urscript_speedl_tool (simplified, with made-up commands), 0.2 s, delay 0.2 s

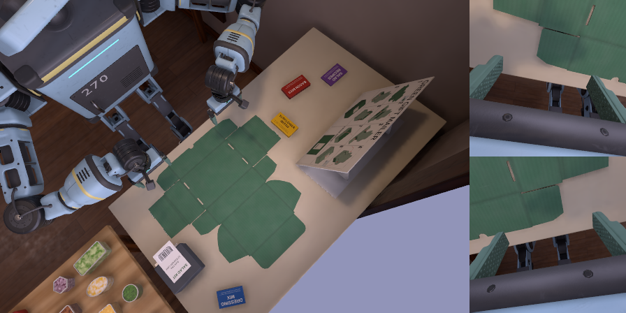R -363 928 252, 0 100 -1, -74 -1 -67, 110. L -110 927 485, -1 100 0, -73 -1 -69, 110. Base. Camera 1049, -8 95 31, 100 9 0

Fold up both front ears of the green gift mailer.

right: speedl(in_tool([0.000, 0.004, 0.098, 0.00, 0.00, 0.00]), a=5)
right: rq_move(102)
left: speedl(in_tool([0.006, 0.004, 0.097, 0.00, 0.01, -0.02]), a=5)
left: rq_move(102)
set_base([0.000, 0.000, 0.00])
